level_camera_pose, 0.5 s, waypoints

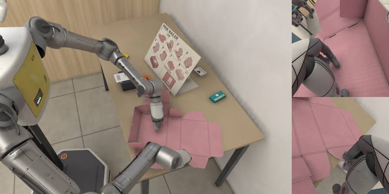R 148 1022 462, -9 100 -2, 81 9 58, 11, tips 14 19 123, 22 45 69, 7 47 80, -11 43 71. L 51 1075 726, 0 100 -1, -19 1 98, 34, tips 14 -16 124, 16 -85 126, 7 -47 80, -11 -43 72. Base. Camera 1884, 0 75 66, 100 0 0
R537755366491600498581509558011t500500500i500500500m500500500r500500500 L513769432500600499481501598034t500500500i500500500m500500500r500500500 B500500500

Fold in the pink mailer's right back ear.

R539767368489599495591512540010 L512773432499600500481500598044t500502502i497483503
